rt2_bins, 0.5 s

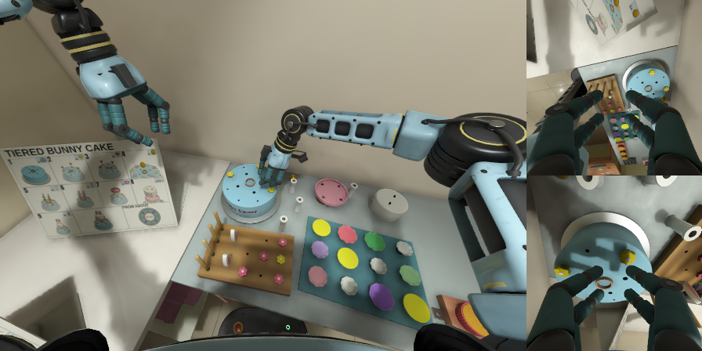R 514 -14 134, -4 36 -93, -100 -10 1, 29, tips 18 -22 131, 19 23 131, -19 22 131, -19 -22 131. L 443 233 362, -8 -16 -98, 89 -46 0, 29, tips 19 23 131, 19 -22 131, -19 -22 131, -19 23 131. Base. Camera 132 0 580, 66 -1 -75, -1 -100 0

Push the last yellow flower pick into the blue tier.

0 89 124 135 131 131 159 141 128 119 128 128 136 128 128 137 128 128 119 128 128 128 128 128 128 128 188 128 128 128 128 128 128 128 128 128 128 128 128 128 128 128
